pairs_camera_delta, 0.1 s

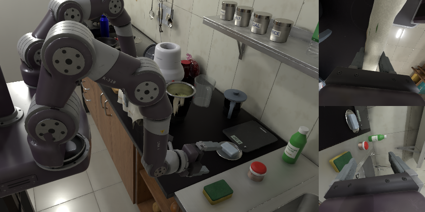R 172 176 835, 83 5 55, 33 -85 -42, 94. L -139 -16 1228, -7 82 57, -90 19 -38, 42. Base. Camera 789, 6 -82 -57

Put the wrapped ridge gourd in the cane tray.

R: position x=+0 y=-1 z=+0 rotation rx=+0.1 ry=+0.0 rz=+0.1 | L: position x=+0 y=-1 z=+0 rotation rx=-0.1 ry=+0.0 rz=+0.0 grip=-5 | base forward=+2 left=+52 turn_left=+0.0
